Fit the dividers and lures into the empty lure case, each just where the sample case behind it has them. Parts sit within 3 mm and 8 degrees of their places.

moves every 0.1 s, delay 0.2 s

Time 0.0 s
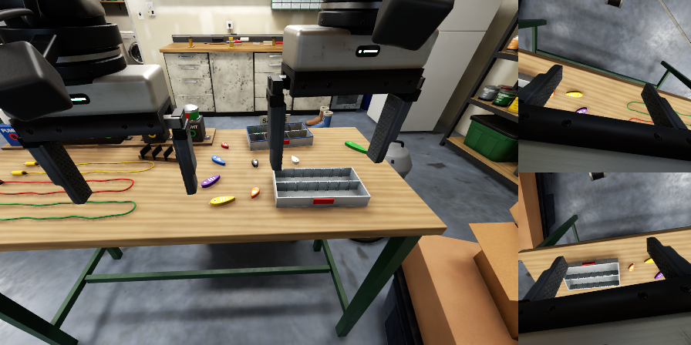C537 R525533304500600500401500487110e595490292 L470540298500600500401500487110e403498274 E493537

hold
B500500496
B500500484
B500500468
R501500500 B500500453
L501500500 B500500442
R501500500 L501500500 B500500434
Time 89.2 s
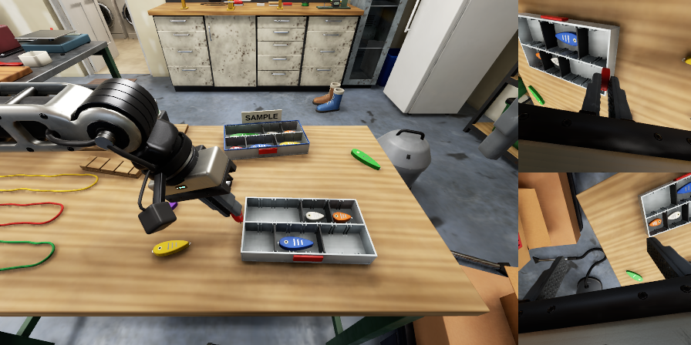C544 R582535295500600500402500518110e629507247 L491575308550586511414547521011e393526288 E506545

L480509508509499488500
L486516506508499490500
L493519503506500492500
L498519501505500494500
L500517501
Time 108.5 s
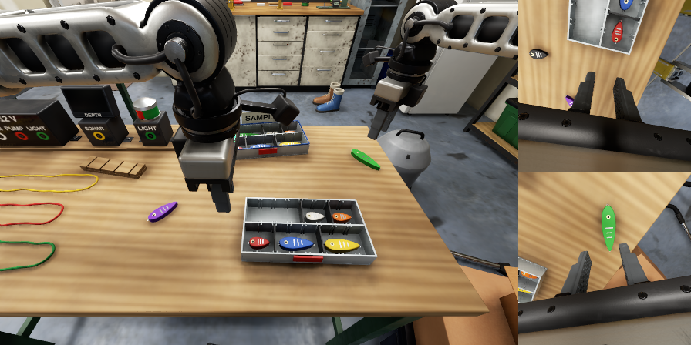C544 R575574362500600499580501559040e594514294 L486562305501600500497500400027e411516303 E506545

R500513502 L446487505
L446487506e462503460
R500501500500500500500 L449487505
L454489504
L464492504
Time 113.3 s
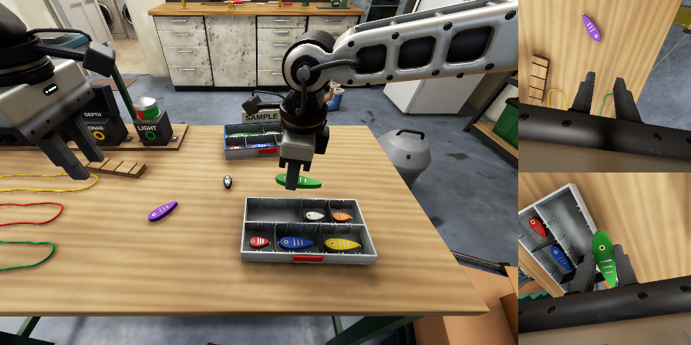C544 R517576321500600500514500599026e582503296 L443552309500600500497500400027e384521275 E506545

R484515488499493500500
R493513495
R498508499
hold
hold
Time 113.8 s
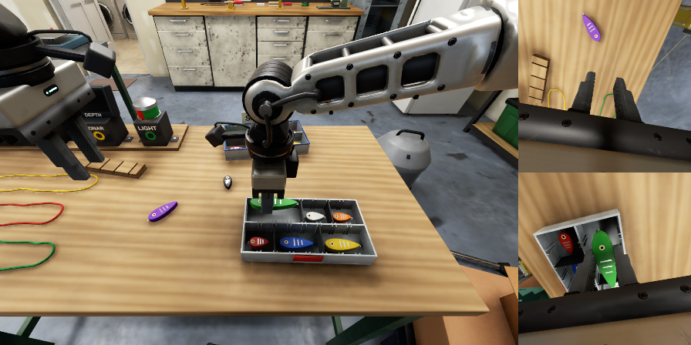C544 R509582315500600499503501600026e575506298 L443552309500600500497500400027e384521275 E506545

R502502499501499500500
R503506499
R502511499
R501515500
R501517500
R500517500
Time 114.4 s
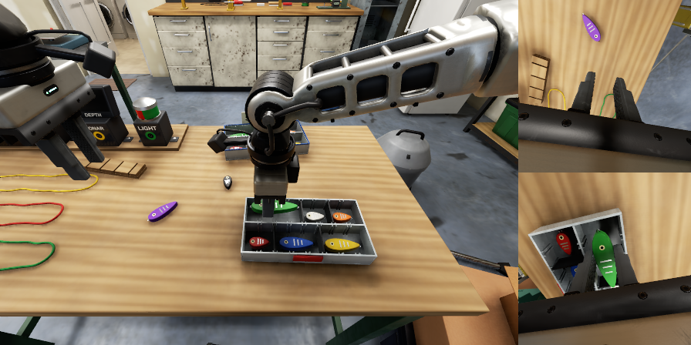C544 R509585315500600500502500600026e576508299 L443552309500600500497500400027e384521275 E506545

R500513500
R500509500
R500504500
hold
hold
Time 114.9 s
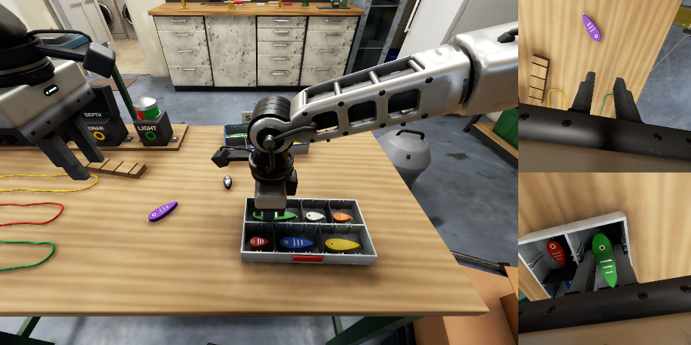C544 R509592315500600500502500600026e575511300 L443552309500600500497500400027e384521275 E506545

R500501500500500500510
R500501500500500500503
hold
R500501500
R500496500
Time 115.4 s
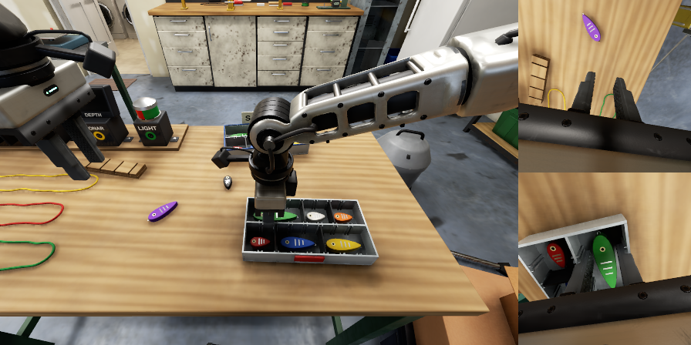C544 R509592315500600500502500600029e575511300 L443552309500600500497500400027e384521275 E506545

R500489500
R500480500
R500472500
R506468498
R518468495
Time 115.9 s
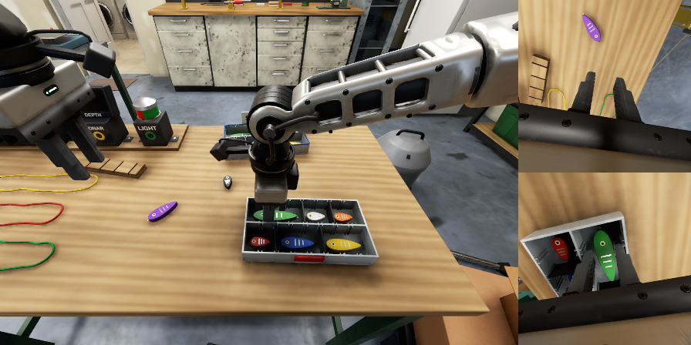C544 R509585315500600500502500600029e576507299 L443552309500600500497500400027e384521275 E506545

R531471491
R543476488e542485477
R549480486500500500540e547489472
R551482486499500500540e548494469
R552483486499500500540e547497465
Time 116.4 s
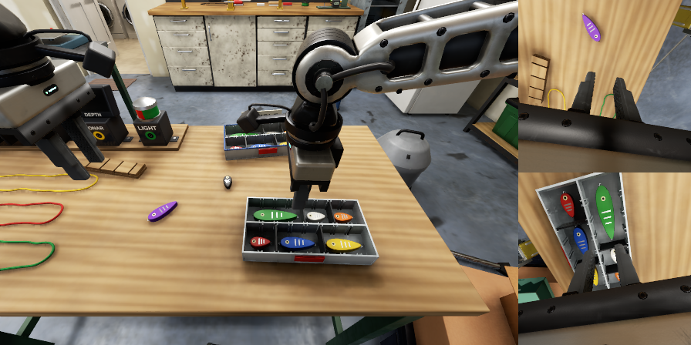C544 R527570310500600501502499600029e594499288 L443552309500600500497500400027e384521275 E506545

R552483485500500499511
R552483485500500499500
R552483486
R553483486
R553483486
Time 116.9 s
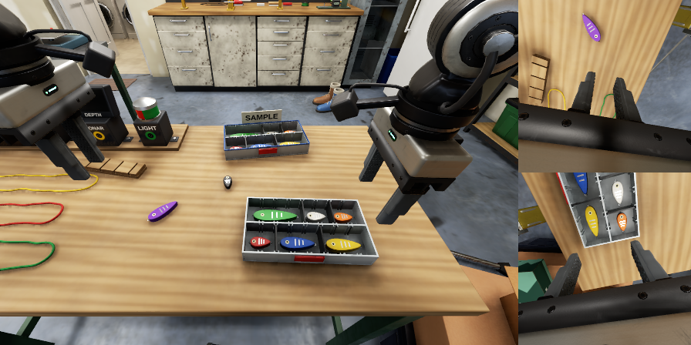C544 R555561302499600501502499600070e618501267 L443552309500600500497500400027e384521275 E506545

R549484486
R544486488
R535489491e512511471
R524492494
R513495497
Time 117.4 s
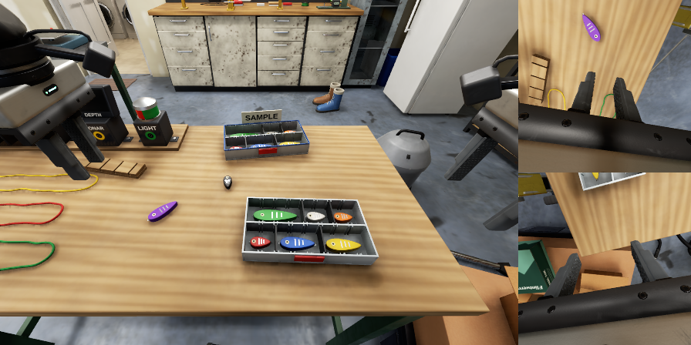C544 R578553296499600500502500600070e630510246 L443552309500600500497500400027e384521275 E506545

R506498499
hold
hold
hold
hold
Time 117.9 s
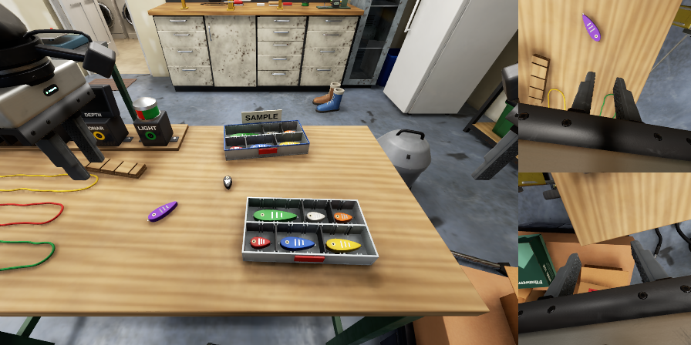C544 R582552295500600500502500600070e631511244 L443552309500600500497500400027e384521275 E506545

hold
hold
hold
hold
hold
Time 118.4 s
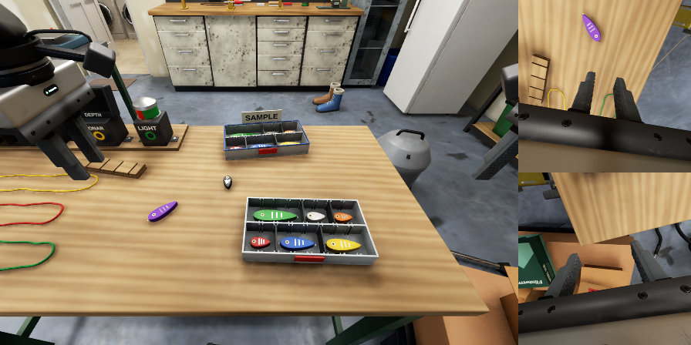C544 R582552295500600500502500600070e631511244 L443552309500600500497500400027e384521275 E506545

hold
hold
hold
hold
hold
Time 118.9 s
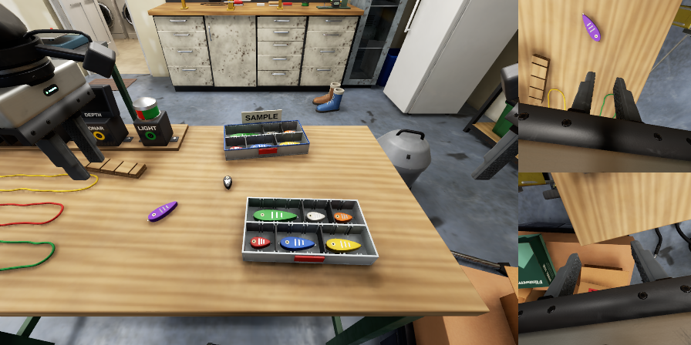C544 R582552295500600500502500600070e631511244 L443552309500600500497500400027e384521275 E506545

done
